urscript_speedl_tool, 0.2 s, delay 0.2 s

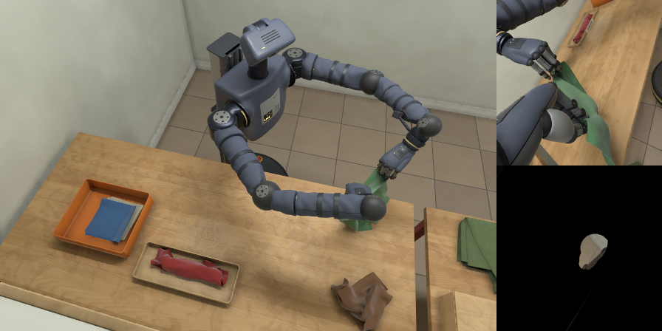R 333 987 463, 6 100 0, 5 0 100, 0, tips 15 42 126, 20 53 126, 4 51 126, -13 47 122, -28 49 109. L 478 983 595, 0 100 0, 82 0 58, 0, tips 15 -35 126, 23 -50 125, 3 -49 127, -12 -46 121, -28 -49 109. Base. Camera 1219, -1 85 53, 100 1 0

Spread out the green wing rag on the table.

speedl(in_tool([0.007, 0.034, -0.104, -0.01, 0.04, -0.07]), a=5) # right
rq_move(255) # right
set_thumb([0.000, 0.000, 0.000]) # right
set_index([0.000, 0.000, 0.000]) # right
set_middle([0.000, 0.000, 0.000]) # right
set_ring([0.000, 0.000, 0.000]) # right
set_little([0.000, 0.000, 0.000]) # right
speedl(in_tool([0.054, 0.018, -0.104, 0.00, -0.01, 0.07]), a=5) # left
rq_move(255) # left
set_thumb([0.000, 0.000, 0.000]) # left
set_index([0.000, 0.000, 0.000]) # left
set_middle([0.000, 0.000, 0.000]) # left
set_ring([0.000, 0.000, 0.000]) # left
set_little([0.000, 0.000, 0.000]) # left
set_base([0.000, 0.000, 0.00])
